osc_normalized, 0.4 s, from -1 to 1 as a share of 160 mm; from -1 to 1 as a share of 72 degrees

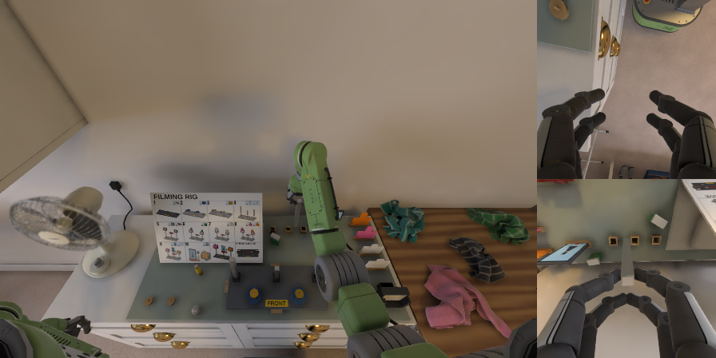R 625 -117 244, 21 0 -98, 0 100 0, 10, tips 18 -11 146, 18 15 146, -18 5 143, -18 -5 143. L 196 550 103, 0 0 -100, -99 -16 0, 59, tips 18 38 146, 18 -37 147, -18 -37 147, -18 37 147. Base. Camera 115 2 844, 72 0 -70, 0 -100 0

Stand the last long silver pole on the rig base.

[-0.008, 0.026, 0.021, -0.002, -0.002, -0.007, 1.00, 0.000, 0.000, 0.000, 0.000, 0.000, 0.000, 0.000, 0.000, 0.000, 0.000, 0.000, 0.000, 0.001, 0.000, 0.000, 0.000, 0.000, 0.000, 0.07, 0.000, 0.000, 0.000, 0.000, 0.000, 0.000, 0.000, 0.000, 0.000, 0.000, 0.000, 0.000, 0.000, 0.000, 0.000]
